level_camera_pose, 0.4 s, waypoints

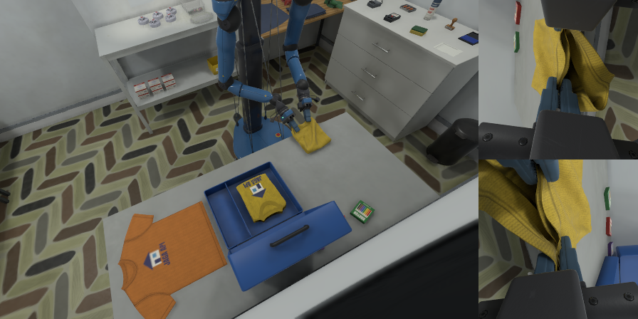R 265 1010 862, 52 46 -72, 19 -88 -43, 10. L 339 995 922, 7 42 -90, -10 90 41, 6. Base. Camera 1823, -6 83 55, 100 8 0
R566753465552546428519412457010 L585749481507542410490590541006 B500500500

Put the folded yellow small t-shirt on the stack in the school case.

R566753465552546428519412457005 L585749481507542410490590541020
